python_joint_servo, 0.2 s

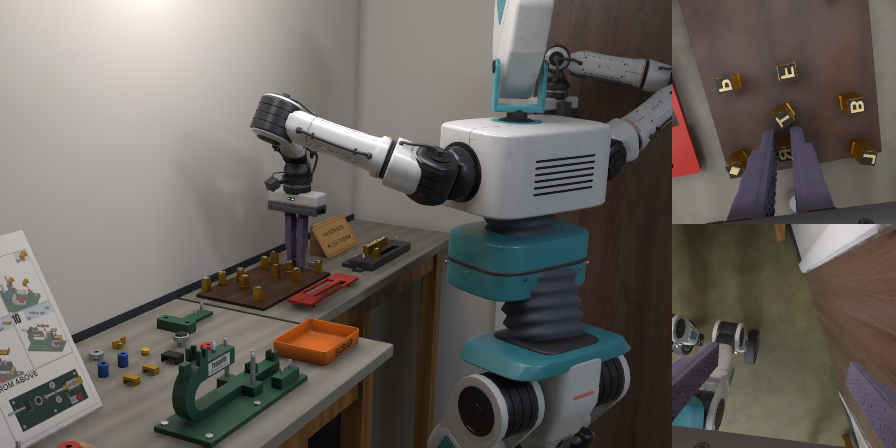R joints 10 115 20 125 -52 98 -139, 280 -340 241, 0 0 -100, 0 -100 0, 128. L joints 116 44 -129 99 -74 68 160, 478 261 34, 0 0 -100, 91 42 0, 14. Torso joints 333. Base. Camera -1238 1365 632, 79 -56 -24, -57 -82 2
right.servo_j([0.170, 2.004, 0.350, 2.188, -0.911, 1.711, -2.434])
right.gripper.move(0.128)
left.servo_j([2.022, 0.772, -2.246, 1.721, -1.287, 1.193, 2.787])
left.gripper.move(0.014)
torso.move(0.333)
base.move(0.000, 0.000, 0.000)

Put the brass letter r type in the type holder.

right.servo_j([0.171, 2.003, 0.349, 2.189, -0.912, 1.712, -2.434])
left.servo_j([2.035, 0.776, -2.240, 1.723, -1.279, 1.208, 2.785])
left.gripper.move(0.000)
